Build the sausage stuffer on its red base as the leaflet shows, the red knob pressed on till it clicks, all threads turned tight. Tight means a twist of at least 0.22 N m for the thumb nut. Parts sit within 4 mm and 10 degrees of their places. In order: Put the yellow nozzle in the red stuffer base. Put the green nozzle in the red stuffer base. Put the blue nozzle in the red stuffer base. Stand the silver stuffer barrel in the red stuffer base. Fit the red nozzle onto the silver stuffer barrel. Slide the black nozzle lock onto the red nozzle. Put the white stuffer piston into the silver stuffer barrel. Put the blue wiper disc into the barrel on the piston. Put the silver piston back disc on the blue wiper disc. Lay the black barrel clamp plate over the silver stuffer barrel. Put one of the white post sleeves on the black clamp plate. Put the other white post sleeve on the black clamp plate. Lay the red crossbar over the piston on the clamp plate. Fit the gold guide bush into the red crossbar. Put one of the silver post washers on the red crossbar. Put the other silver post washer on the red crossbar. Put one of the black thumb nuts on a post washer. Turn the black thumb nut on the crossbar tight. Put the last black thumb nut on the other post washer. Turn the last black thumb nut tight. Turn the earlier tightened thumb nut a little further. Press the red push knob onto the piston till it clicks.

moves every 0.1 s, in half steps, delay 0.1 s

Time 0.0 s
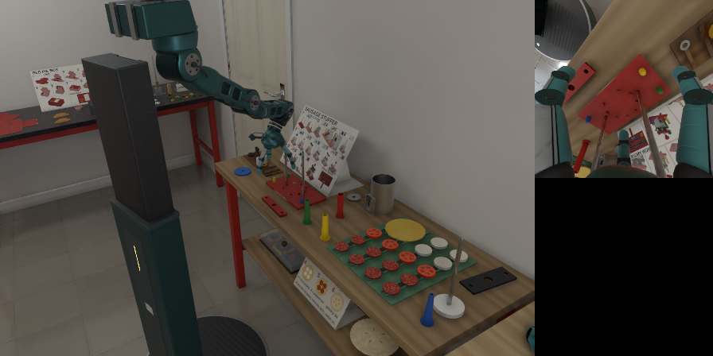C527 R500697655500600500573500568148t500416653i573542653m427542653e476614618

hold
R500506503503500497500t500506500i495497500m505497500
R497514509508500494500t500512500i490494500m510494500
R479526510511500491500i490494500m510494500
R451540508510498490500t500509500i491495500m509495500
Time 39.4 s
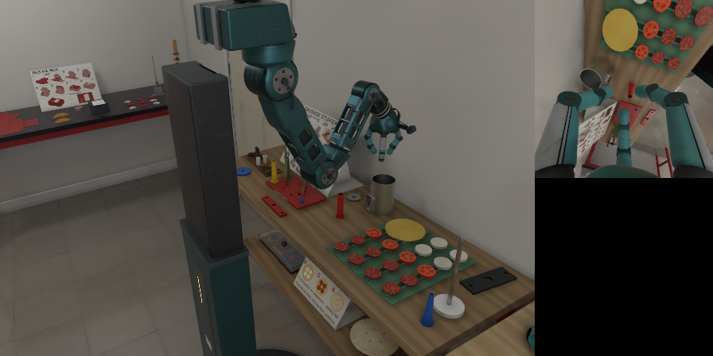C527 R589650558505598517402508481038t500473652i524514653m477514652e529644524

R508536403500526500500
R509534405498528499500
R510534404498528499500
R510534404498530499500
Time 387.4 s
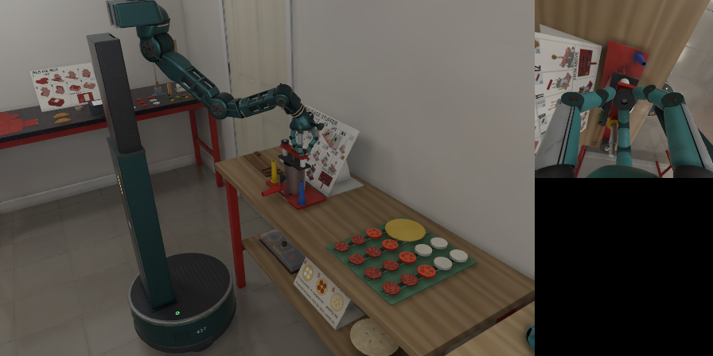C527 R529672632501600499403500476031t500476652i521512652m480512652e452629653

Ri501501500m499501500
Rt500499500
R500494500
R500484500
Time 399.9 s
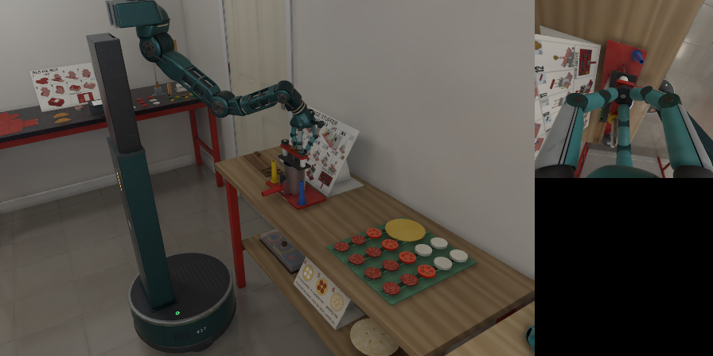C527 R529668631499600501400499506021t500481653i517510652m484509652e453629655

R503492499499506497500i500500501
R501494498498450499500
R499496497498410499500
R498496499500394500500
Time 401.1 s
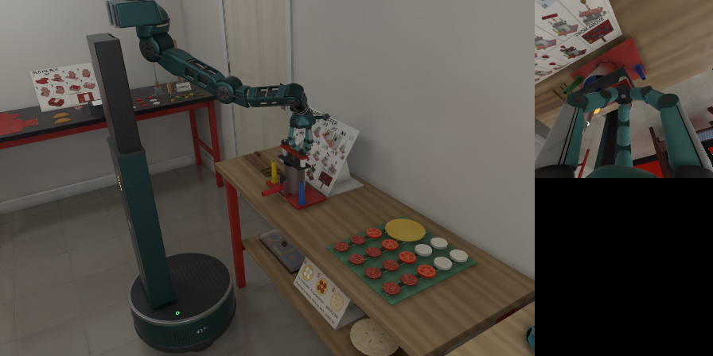C527 R529668631500600499437499422021t500481653i517510653m485509651e458617647

R501512503500606500500
R503512504499610497500m497502502
R503512504499610497500
R504504502499578497500
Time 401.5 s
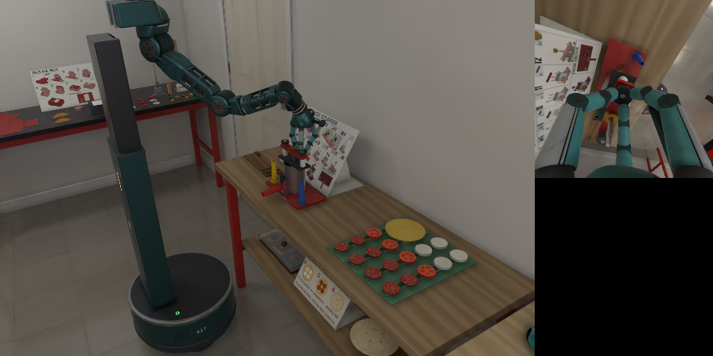C527 R529668631500600501400500499020t500481653i517510653m485509651e453628654

R505496503498532499500m496502503
R505494503498476499500
R502496501498426499500m498501501
R497498496500400500500i500500499m501500499
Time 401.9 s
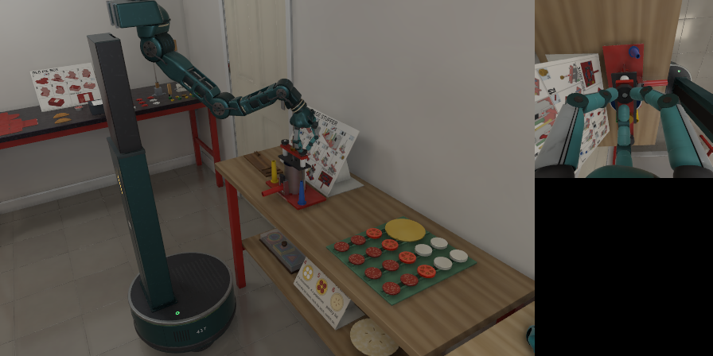C527 R529668632499600500401499486023t500481653i517510653m482511654e453628654

R499498497500394500500
R501498498501396498500
R503500499501400498500
R503504499501424498500
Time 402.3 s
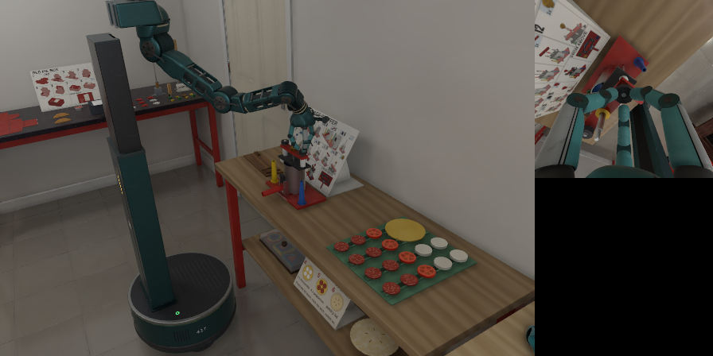C527 R529667631500600500440499420022t500481653i517510652m483510653e460615646

R500510500500464500500
R498514499500512500500
R499514497500560500500
R500512500500588500500
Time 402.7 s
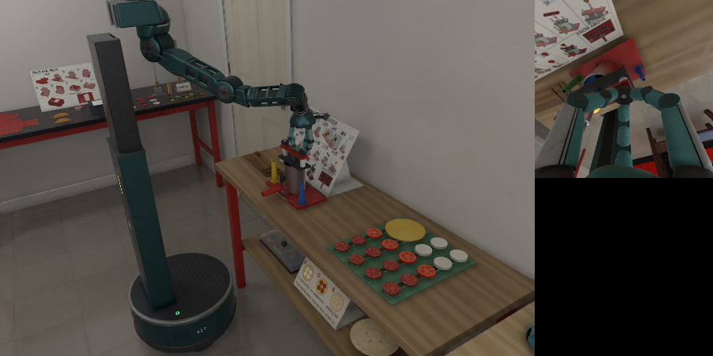C527 R529668631500600500444500417021t500481653i517510652m484509651e459615646

R503512504500602500500
R503512504500608500500
R503512504498610499500m498501502
R504508502498598499500t500499500m497502503
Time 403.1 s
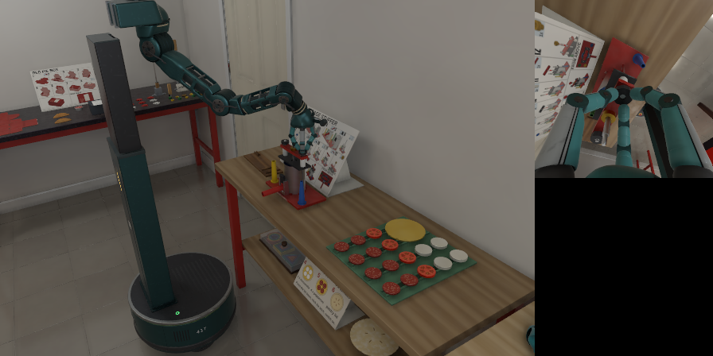C527 R529668631499600500402499479020t500481652i517510652m485509651e453628654

R504500502499556497500
R504494502499506497500
R504496502498450499500m497502502
R501498498498424499500m500500499
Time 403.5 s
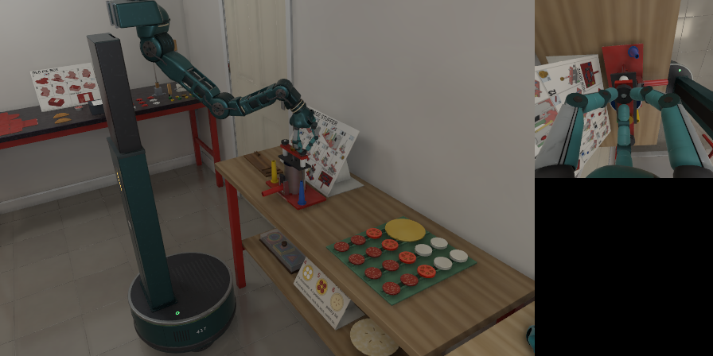C527 R529668632499600500400499496023t500480653i517510652m482510654e453628654

R499498497501450498500m501499499
R498498499501484498500
hold
R502500501
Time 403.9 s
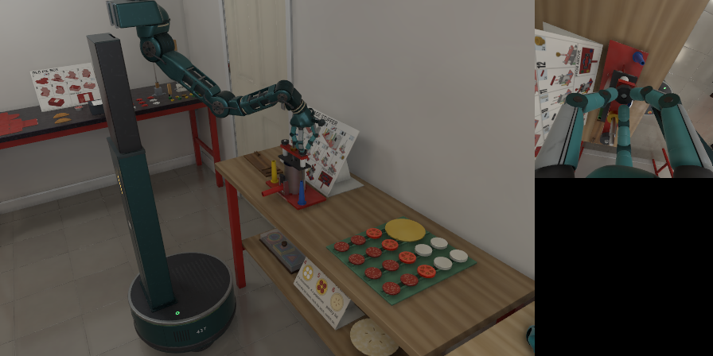C527 R529667631500600500404500473023t500480652i517510652m483510653e453627652

hold
hold
hold
hold
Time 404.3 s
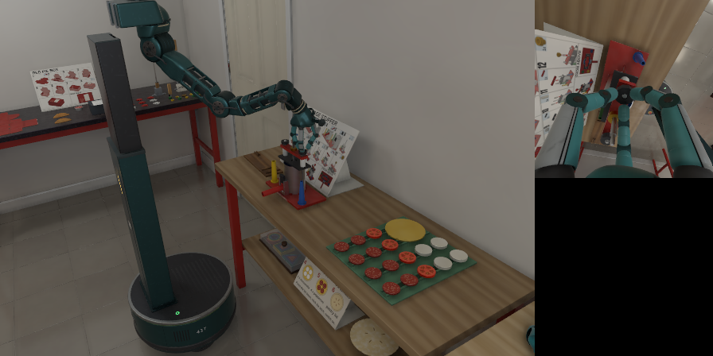C527 R529667631500600500404500474023t500480652i517510652m483510653e454627652

R497498501
hold
hold
R498502499499454502500
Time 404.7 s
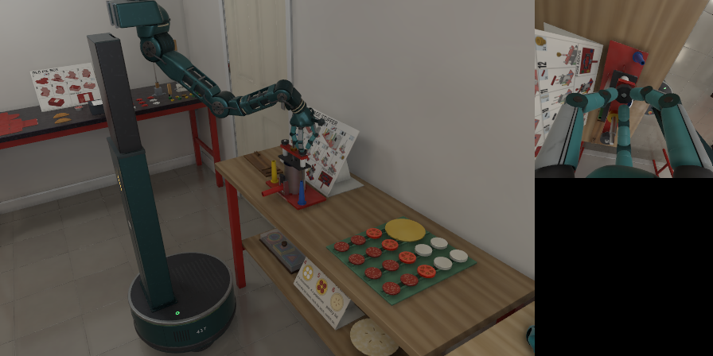C527 R529667631501600500403501474023t500480652i517510652m483510653e453627652

R498502499499410502500
R501498498500398500500
R502500501502402501500
R502506501503438499500
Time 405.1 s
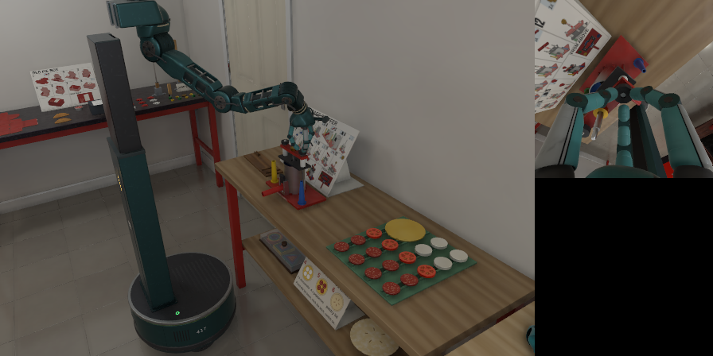C527 R529668631499600499444499417023t500480652i517510652m483510653e460614646

R500512500501482498500
R497512501500532500500
R498510499500572500500
R500508500500594500500t500501500
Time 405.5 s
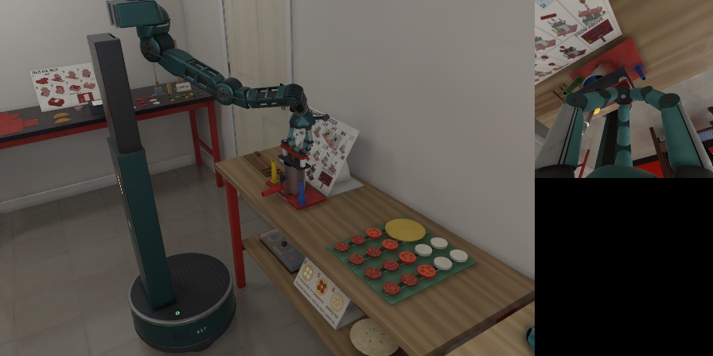C527 R529668631500600500438500422022t500480653i517510652m484509652e458618647

R502508501499606502500
R502508501500610500500
R500508500498610499500i499500501
R500502500498582499500
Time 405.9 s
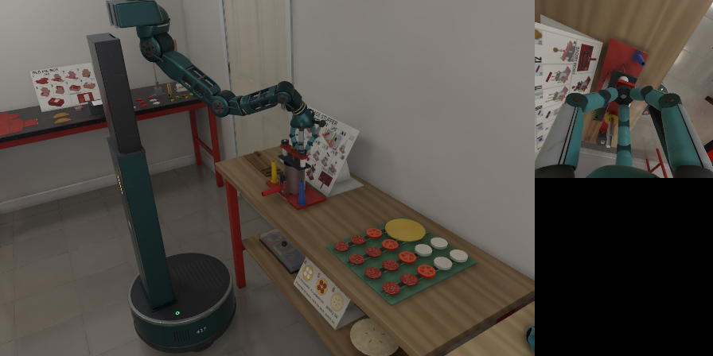C527 R529668631500600500400500498022t500480653i517510652m483510653e453629655

R502494501498538499500
R502492501498482499500
R500494500500430500500
R498498499500402500500
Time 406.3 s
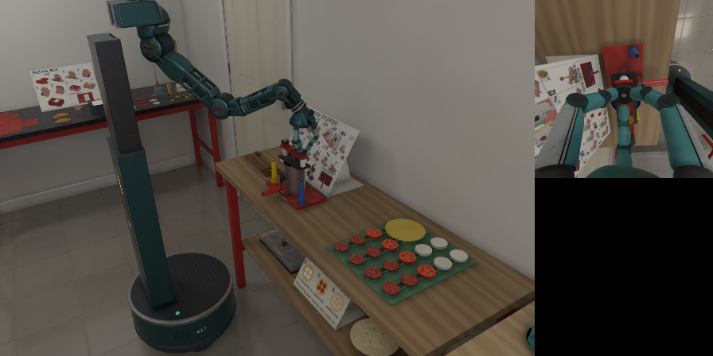C527 R529668632499600500401499489022t500481652i516510653m483510653e453628654

R501498498500394500500
R501498498500392500500
R501498498501394498500
R502504501503420499500
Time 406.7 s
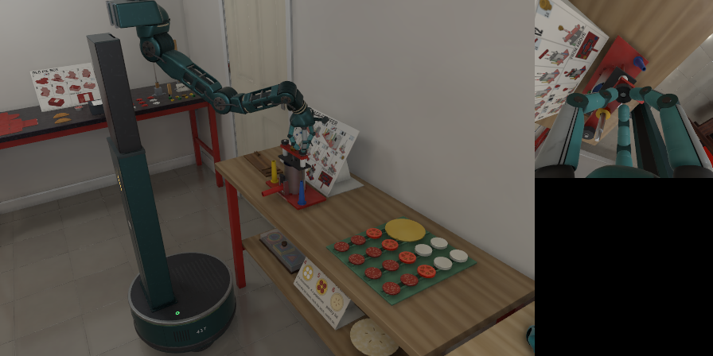C527 R529667631500600499439499421022t500481652i516509653m483510653e459616647

R502512501502464501500
R500512500500512500500
R498510499500558500500i501500500
R498510499500588500500
